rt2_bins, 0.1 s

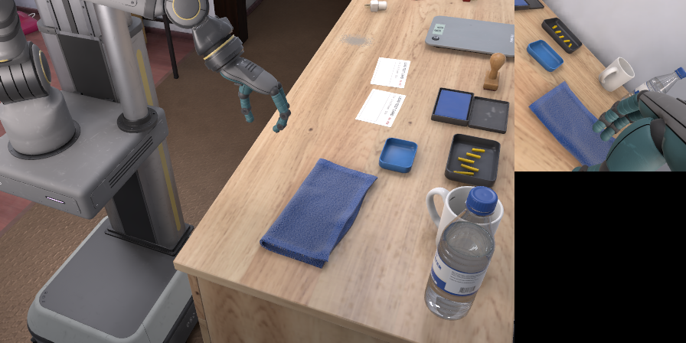R 23 503 921, 0 4 -100, 7 100 4, 41, tips 12 13 105, 17 66 105, 3 66 105. Camera 641 787 1411, -67 -33 -66, -40 92 -5

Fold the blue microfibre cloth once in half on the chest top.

1 128 128 128 128 128 128 125 128 128 128 128 128 128 128 128 128
